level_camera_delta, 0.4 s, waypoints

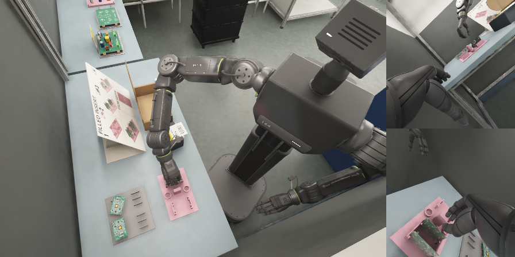R -21 866 267, 4 100 -6, 47 -7 -88, 14, tips 13 26 104, 18 53 106, 4 52 105, -10 53 102, -23 55 91. L 375 935 170, -45 88 -11, 84 47 28, 81, tips 13 10 103, 18 -89 104, 3 -90 105, -11 -90 102, -24 -88 86. Base. Camera 1839, 6 86 51, 100 -7 0

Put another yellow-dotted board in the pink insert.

R503498502500500500501t500499500i500500500m500500500r500500500l500500500 L502499502500500500500 B510497500
